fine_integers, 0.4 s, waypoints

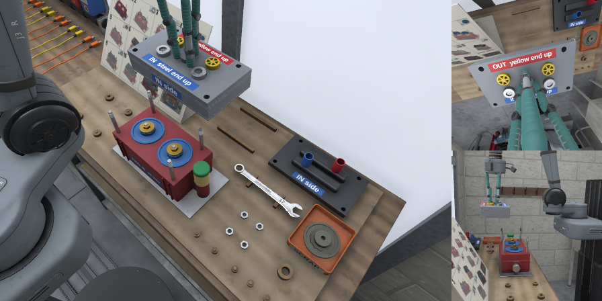R 499 23 1188, 2 0 -100, 49 -87 1, 29. Base. Camera 155 -365 1560, 46 37 -81, 65 -76 2
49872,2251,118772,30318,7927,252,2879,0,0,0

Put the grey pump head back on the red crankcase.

41728,4630,111394,30373,7810,88,29,-1,-9,-5
